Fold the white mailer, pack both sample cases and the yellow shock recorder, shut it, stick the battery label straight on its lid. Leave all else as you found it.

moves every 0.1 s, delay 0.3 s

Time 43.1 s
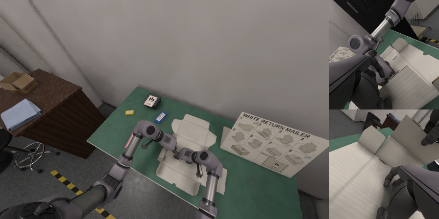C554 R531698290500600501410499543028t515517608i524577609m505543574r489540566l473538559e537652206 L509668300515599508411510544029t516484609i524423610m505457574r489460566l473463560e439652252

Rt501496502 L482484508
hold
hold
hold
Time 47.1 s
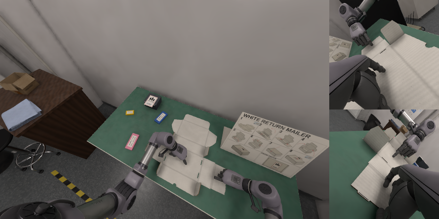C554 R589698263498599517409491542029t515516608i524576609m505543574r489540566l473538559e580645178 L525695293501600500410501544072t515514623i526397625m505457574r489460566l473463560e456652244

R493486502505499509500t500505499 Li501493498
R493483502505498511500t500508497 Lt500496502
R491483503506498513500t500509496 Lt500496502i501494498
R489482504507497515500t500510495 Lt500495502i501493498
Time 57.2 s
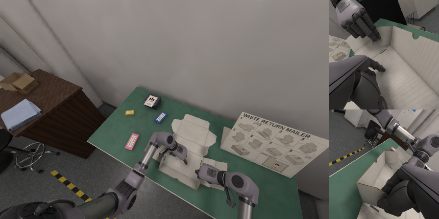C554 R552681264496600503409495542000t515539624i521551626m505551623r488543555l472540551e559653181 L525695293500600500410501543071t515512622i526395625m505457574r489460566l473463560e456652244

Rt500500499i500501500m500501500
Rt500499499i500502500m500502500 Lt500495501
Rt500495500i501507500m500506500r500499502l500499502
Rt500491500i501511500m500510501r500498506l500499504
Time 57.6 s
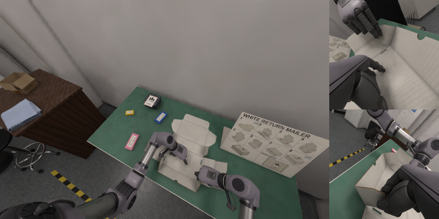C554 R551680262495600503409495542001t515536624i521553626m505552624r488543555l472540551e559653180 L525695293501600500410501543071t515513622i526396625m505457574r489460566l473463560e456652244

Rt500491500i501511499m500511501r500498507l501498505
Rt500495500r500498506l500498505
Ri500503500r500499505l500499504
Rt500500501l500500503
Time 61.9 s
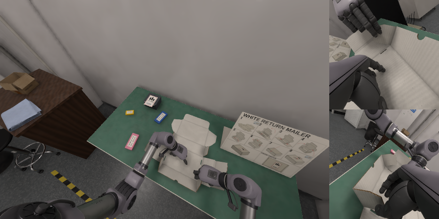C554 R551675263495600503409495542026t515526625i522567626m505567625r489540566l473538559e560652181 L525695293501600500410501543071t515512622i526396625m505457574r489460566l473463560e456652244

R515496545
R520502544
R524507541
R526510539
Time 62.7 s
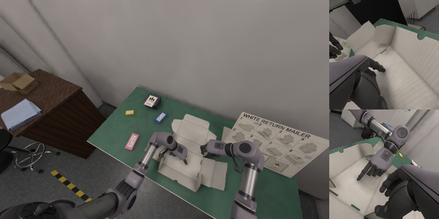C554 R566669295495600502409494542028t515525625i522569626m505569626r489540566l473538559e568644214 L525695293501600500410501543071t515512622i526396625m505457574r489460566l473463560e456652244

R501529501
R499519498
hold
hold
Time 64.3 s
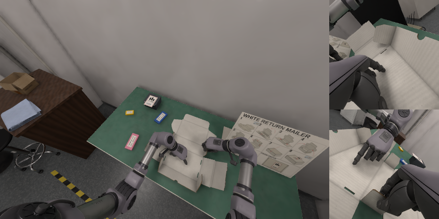C554 R570682302495600502409495542002t515537625i521554626m505554626r489540566l473538559e570640221 L525695293501600500410501543071t515512622i526396625m505457574r489460566l473463560e456652244

Rt503525489i499487494m500489494r500500497
Rt504527487i499485493m500488493l500500497
R499500498t504527487m500488493r500500497
R495496491502501499500t504526488i499484493r500500497l500500498
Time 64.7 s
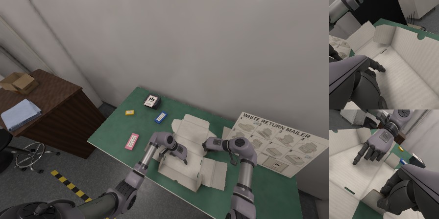C554 R570682302495600502409495542000t515539625i521552626m505552625r489540565l473538558e570640221 L525695293501600500410501543071t515512622i526396625m505457574r489460566l473463560e456652244

R491493482504501498500l500500498
R488495476505500498500r500500497l500500498
R488499473505500498500
R487504472504500498500t505527488r500501497l500501498
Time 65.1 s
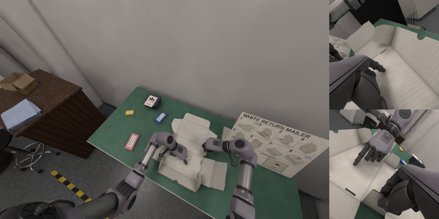C554 R569681301496600505410495543000t514540624i521552626m505552625r489540561l473538556e569641219 L525695293501600500410501543071t515512622i526396625m505457574r489460566l473463560e456652244

R487508471504500498500
R487514473502500499500
R489518474t507527488m500489495r500501499l500501498
R490522477
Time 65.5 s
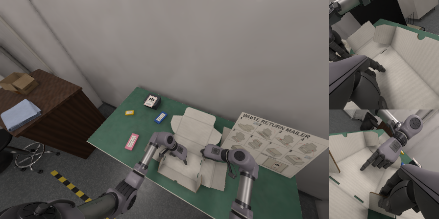C554 R565680292501599514409495542000t513539624i521552626m505551624r488541558l473538553e565648206 L525695293500600499410501544071t515512622i526396625m505457574r489460566l473463560e456652244

R492523481
R495518488t508527488r500501499l500501499
R498510494499500500500
hold
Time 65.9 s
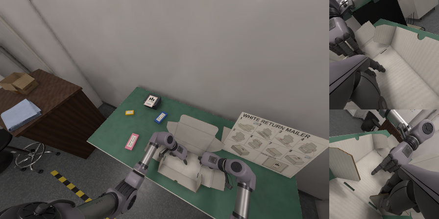C554 R560686283501599516409495542000t513540624i521552626m505552624r488542557l472539551e561651195 L525695293501600499410501544071t515512622i526396625m505457574r489460566l473463560e456652244

hold
hold
hold
hold
hold
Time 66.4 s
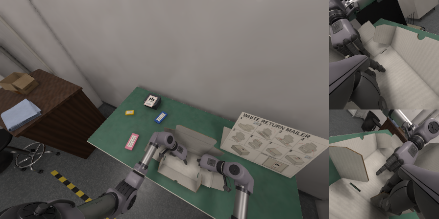C554 R560688281502599516409495542000t514540624i521552626m505552624r488543556l472540551e560652192 L525695293501600500410501543071t515512622i526396625m505457574r489460566l473463560e456652244

hold
hold
hold
hold
Rt508527487m500490495
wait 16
Rt509527487i499483492m500490496
hold
hold
R500503497
hold
hold
hold
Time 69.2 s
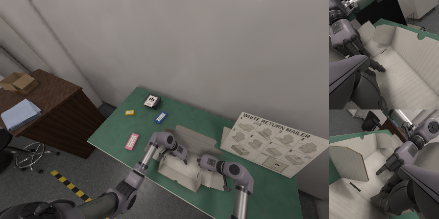C554 R560688281502599516409495542000t515540624i521552626m505552625r488543556l472540551e560652192 L525695293501600500410501543071t515512622i526396625m505457574r489460566l473463560e456652244

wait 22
L494490499
L490469501
L485455504t500500501i500504501
L480455507t500503500i501490498
L471460510t500503500i501488497
L464466513i501490497
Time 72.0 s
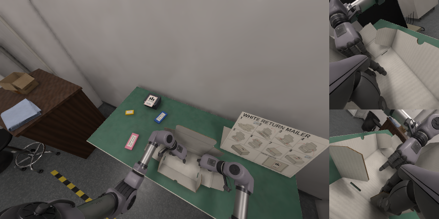C554 R560688281502599515409495542000t515540624i521552626m505552625r488543556l472540551e560652193 L523689293499600500410499543061t515509623i525408628m505457574r489460566l473463560e456652245

L459472516t500501500
L459477516
L473488510
L490497503
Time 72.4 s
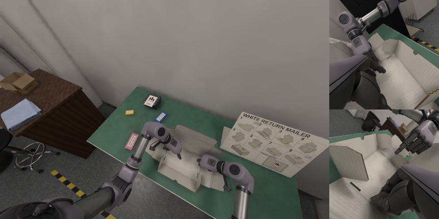C554 R560688281501599516409495542000t515540624i521552626m505552625r488543556l472540551e560652193 L512672297499600501410498543069t515512623i525399626m505457574r489460566l473463560e448652252

hold
Rt507526488i499482492
hold
hold
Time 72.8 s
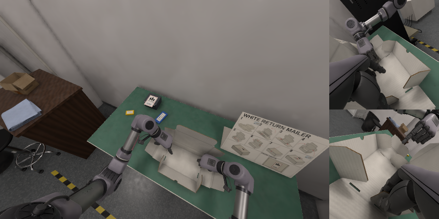C554 R560688281501599516409495542000t516540624i521552626m505552625r488543556l472540551e560652192 L500666301498600501410498543069t515512623i525399626m505457574r489460566l473463560e437650259

hold
Lt507496501i501494498m500500501
Lt537473501i501486495m500499517r500501508l500500502
Lt558443487i503471484m500467547r500489536l500500515
Lt552418467i504465476m500413541r496445553l495474541
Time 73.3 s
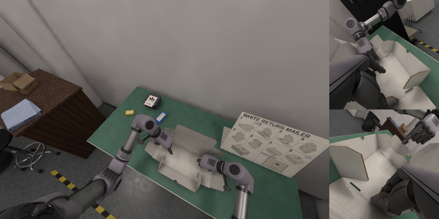C554 R560688281501599515409495542000t515540624i521552626m505552625r488543556l472540551e560652193 L501666301498600501410498543069t515512623i525399626m505457575r489460566l473463560e437650259

Lt512412453i503471476m500395509r492403528l486430534
Lt483435462i502483484m500421481r491406495l483417507
hold
Lm500491491r498482485
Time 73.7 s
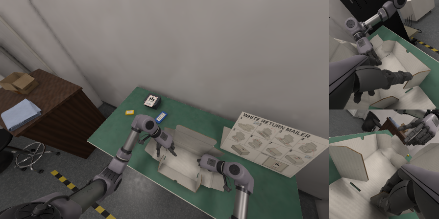C554 R560688281501599515409495542000t515540624i521552626m505552625r488543556l472540551e560652193 L501666301498600501410498543046t580447604i529368609m505403627r487433616l472454591e437650259

Lt494496499i500497496m500497497l499494494
L498505499496500498500l500498499
L496512498490501495500
L495518497485502494500
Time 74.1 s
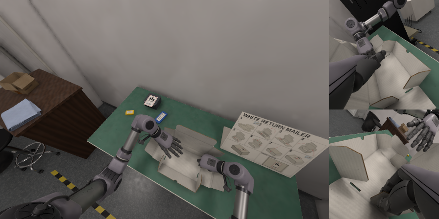C554 R560688281501599515409495542000t515540624i521552626m505552625r488543556l472540551e560652193 L501666301498600501410498543029t557397575i530359600m505348603r480356599l456379586e437650259

L495520497484502493500
L495519497485503493500
L495519497485503493500
L495520497484502493500
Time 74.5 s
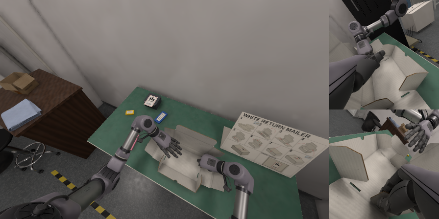C554 R560688281501599516409495542000t515540624i521552626m505552625r488543556l472540551e560652192 L499671300505599485411511544028t556396575i530359600m505346602r480356598l456378586e435650260

L496520496485502493500
L496521496485503494500
L496521497485503494500
L497523498489502495500
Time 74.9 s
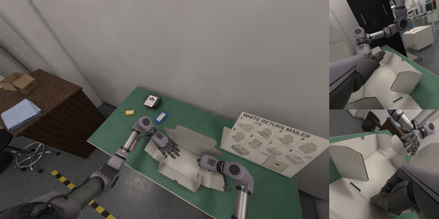C554 R560688281501599515409495542000t515540624i521552626m505552625r488543556l472540551e560652192 L498679298514591462415531542028t556396575i530359600m505346602r480356598l456378586e433649262

L498526498495501498500
L501524497499500500500
L503519497
L502513498l500502502
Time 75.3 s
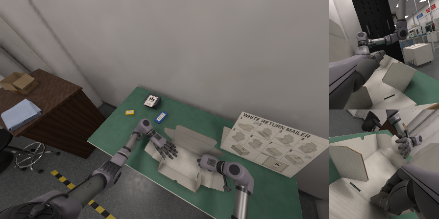C554 R560688281501599515409495542000t515540624i521552626m505552625r488543556l472540551e560652192 L496688296520581446419545538028t556396575i530359600m505346602r480356598l456378586e436648265

Rt506526488i498481491m500491495 Ll500502502
hold
hold
Rt505525489i499482492m500491496 Ll501503503
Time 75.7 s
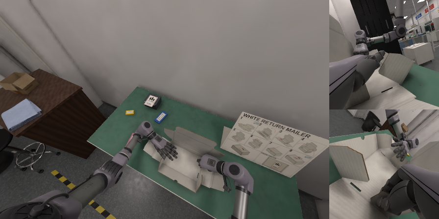C554 R560689281501599515409495542000t516540624i521552626m505552625r488543556l472540551e560652192 L497693296522582448421547540028t556396575i530359600m505346602r480356598l455376583e437648266

Rt503512496i499491497m500496499
Rt501500500i500501500m500500501
Rt500499500m500501500 L501505499l501504505
hold
Rt500500499i500500499m500501499
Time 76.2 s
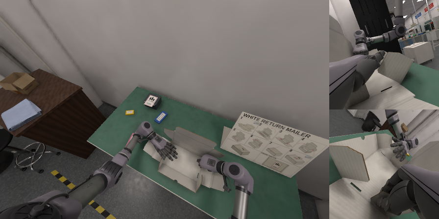C554 R560689281501599515409495542000t515540624i521553626m505552625r488543556l472540551e560652192 L497694296523583448421547540028t555396575i530359600m505346602r480356598l456377584e437648266

Rt500499500i500501500m500501500
Rt500495499i501507500m500506499r500500501l500500501
Rt500491500i501513500m500510499r500499505l500499504
Rt500493500i501508499m500507500r500497506l500499505
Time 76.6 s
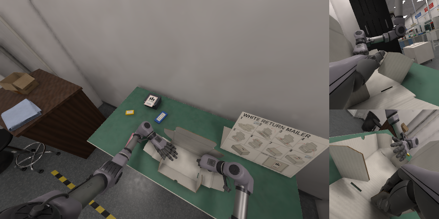C554 R560689281501599515409495542001t515538624i521555626m505554625r488543556l472540551e560652193 L498694296523583448421547540028t555396575i530359600m505346602r480356598l456378585e437648266

Rt500497501i500503500r500498507
Ri500498500r500500502l500499504
Rt500500501i500499500m500501500r500500503l500499504 Ll501503504
R500491499t500496500i500503500m500505500r500500504
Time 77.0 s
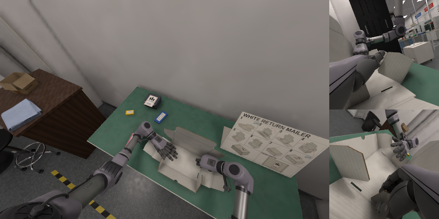C554 R560689281501599515409495542018t515530624i522565625m505562625r489540561l473539555e560652193 L498694296523583448421547540028t555396575i530359600m505346602r480356598l456379585e437648266

R500475499500501500500t500494500i501506500m500506500l500499502 L499506499496500504500l501502504
R500464498r500500503 L500506499496501504500l500502503
R499463495500501500500r500500501
R494470486498501501500 L499507498495500505500l500501502
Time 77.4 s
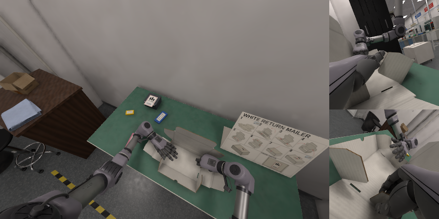C554 R560686281502599515410495542021t515529625i522565626m505565625r489540565l473538559e560652193 L498693296523583449421547540028t555396575i530359600m505346602r480356598l456378586e437648266

R489481474495501503500 Ll500502502
R484489465492500504500
R482492460491499504500 Ll501504505
R485500467493499504500
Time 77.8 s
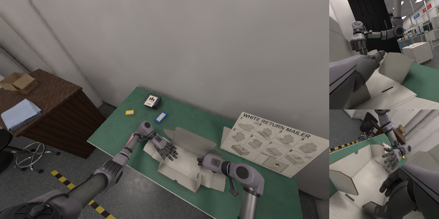C554 R558672277501599513410495544029t515525625i522569626m505568625r489540566l473537560e563651192 L498693296523583448422547541028t555396575i530359600m505346602r480356598l455376583e438648266

R490512479 Ll501504504
R495521490498500501500 Ll501503503
R497527496 Ll501503504
R499522499 Ll501502502
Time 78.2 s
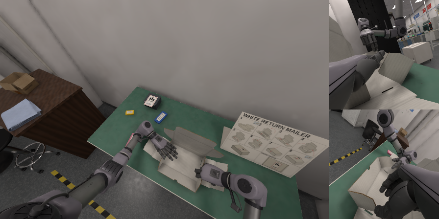C554 R552671262496600503410495544029t515525625i522569626m505568625r489540566l473537560e562652182 L498693297523583448422547542028t555396575i530359600m505346602r480356598l456377585e438648266

hold
R500503499 Ll501502501
Rt500502500i500498500
Rt500506500i500495500m500496500
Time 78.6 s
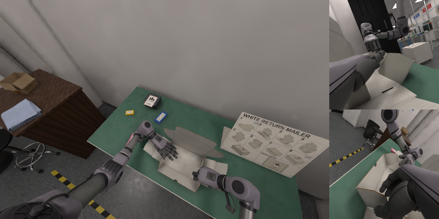C554 R550680261496600502410495544029t515525625i522569626m505568625r489540566l473537560e559653178 L498693297523583448422547542028t555396575i530359600m505346602r480356598l456378586e438648266

Rt500507500i499494500m500495500 Ll501502501
Rt500506500i499493500m500495500 Ll500501500
Rt500505500i499493500m500495500 Ll500501499
Rt500505500i499493500m500495500 Ll500500498
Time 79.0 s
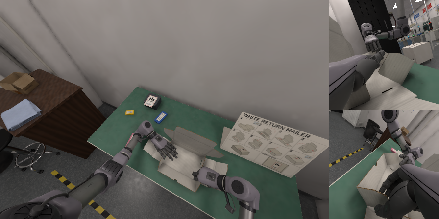C554 R550680261496600502410495544023t515528625i522566626m505567625r489540566l473537560e559653178 L498693297523583448422547541028t555396575i530359600m505346602r480356598l456378586e438648266

Rt500505500i499493500m500495500 Ll500500498
R500500499t500505500i499493499m500495500 Ll500499497
Rt500506500i499494499m500495500 L498508496l500500498
Rt500506500m500495500 Ll500500497
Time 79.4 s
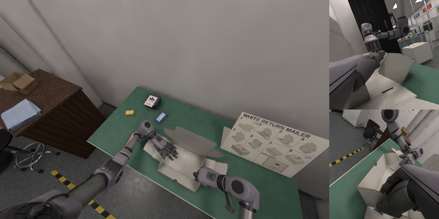C554 R550680261496600502410495544009t515535625i521558626m505560625r489540566l473537560e559653178 L498693297523583448422547541028t555396575i530359600m505346602r480356598l455377584e438648266

Rt500501500i500499500m500495500 Ll500500498
Rt500505498i500497499m500499499 Ll500499497
Rt501515495i499492497m500496497r500500498l500500499 Ll501503502
Rt503525490i499487495m500492495r500500497l500500497 Ll501502503
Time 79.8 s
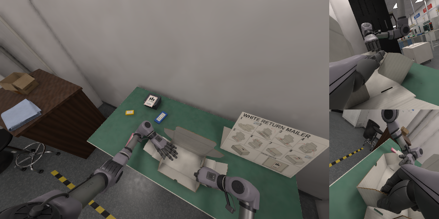C554 R550680261496600502410495544000t515539625i521554626m505554625r489540566l473537560e559653178 L498694296522582448422547541028t555396575i530359600m505346602r480356598l455375581e438647266

Rt504529487i499484493m500489494 Ll501503504
R502503505r500500497 Ll501502503
R506507514i499483493m500489494r500500497l500500498 Ll501503504
R509511519l500500498 Ll501503505
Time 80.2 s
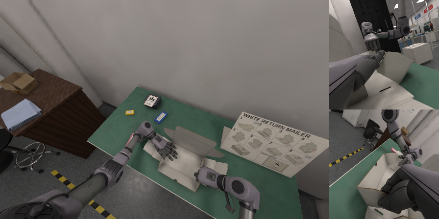C554 R550680261496600502410495544000t515541625i521553626m505554625r489540564l473537558e559653178 L497694296521582447421547540028t555396575i530359600m505346602r480356598l455375579e438647267

R510515520m500488494r500500497l500500498
R510521518i499484493l500500498 Ll501502505
R508526515 Lt505502500
R505524509r500501497l500501498 L499509495502498502500l501503505
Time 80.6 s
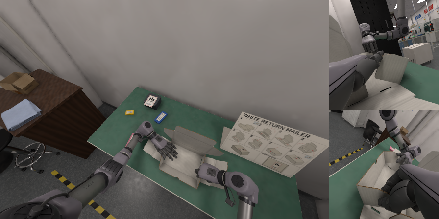C554 R553681267495600502410494544000t514542624i521553626m505555625r489540561l473537555e559653183 L498694297521582446421547540027t552395575i530359600m505346602r480356598l455376581e438647267

L502511497506495499500t501500500
L504514497508492497500
Rm500486492r500501499l500501499 L505515498509491497500l501504505
L503513497507494499500l501504505
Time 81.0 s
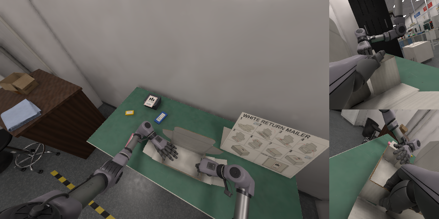C554 R556688273495600503410494544000t512542624i521553626m505555626r488541558l473538553e560652190 L498694297524584451422546541029t556397575i530359600m505346602r480356598l455376582e438648266

L500510496502497501500l501504505
Rt508526488r500501499l500501499 Ll501503504
L498510495
hold
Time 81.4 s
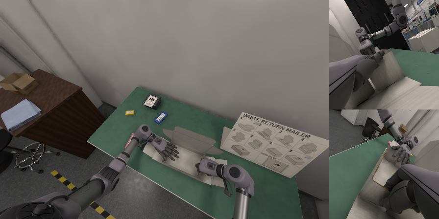C554 R556688273495600503410495544000t512542624i521553626m505555626r488542556l473539552e560652190 L501696298534588466421546541028t555395574i530359600m505346602r480356598l456378585e434650259

hold
R499501497 Ll501502502
Lt502501501
R499501497500500500500
Lt503502501
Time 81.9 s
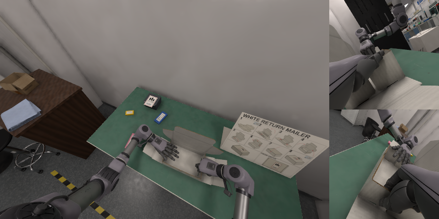C554 R556688273495600503410495544000t512542624i521553626m505555626r488543556l472540551e560652190 L501696298535587466421547540028t554395574i530359600m505346602r480356598l456378586e434650259

hold
R500501498 Lt502501500
Lt502501500
hold
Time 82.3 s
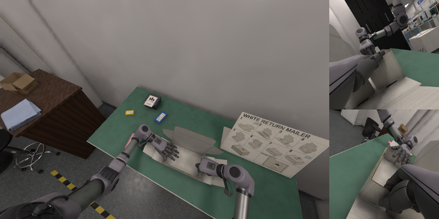C554 R556688273495600502411495544000t513542624i521553626m505555626r488543556l472540551e560652190 L501696298534587465421547540028t555396574i530359600m505346602r480356598l456379586e434650259

R499501498
Rt505517493i499490496m500491495 Lt501501501
Rt501503499i500498499m500498499 Ll500501501
Rt500499500i500501500m500501500
Lt500501501
